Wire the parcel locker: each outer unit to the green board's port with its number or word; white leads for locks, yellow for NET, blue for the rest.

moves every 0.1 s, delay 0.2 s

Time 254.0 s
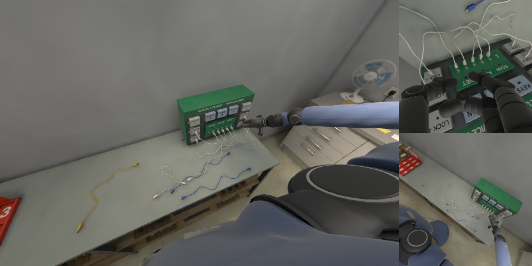C547 R581670423451569553413460471001t500472670i515515678m485475619e684547311 E476547

R456508468500485499500
R456508468500485499500
R455508468500485500500
R455508468500485500500
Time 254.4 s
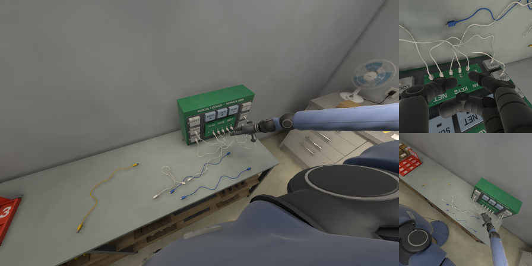C547 R564673412443570543419461455001t500472670i515515678m485475619e682550314 E476547

R455508468500485499500
R456508468500485499500
R455508468500485499500e488517521
R455508468500485499500e485520522
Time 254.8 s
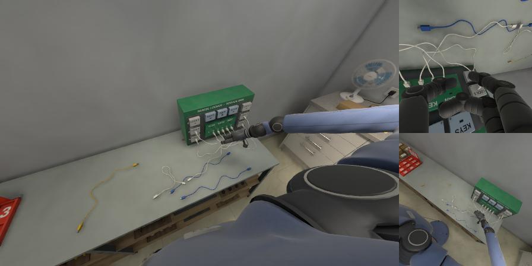C547 R543678396435570528432462437001t500472670i515515678m485475619e678559322 E476547

R451508466500484499500e481522526
R450509465500484499500
R455508468500485499500
R455509468500485499500
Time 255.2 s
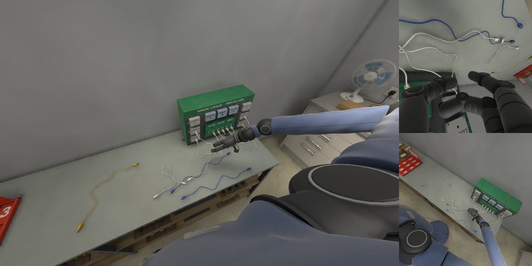C547 R524682383431571514447463424001t500472670i515515678m485475619e671568332 E476547

R455508468500485499500
R455508468500485499500
R455508469500486499500e470523528
R455508469500486499500e467522529
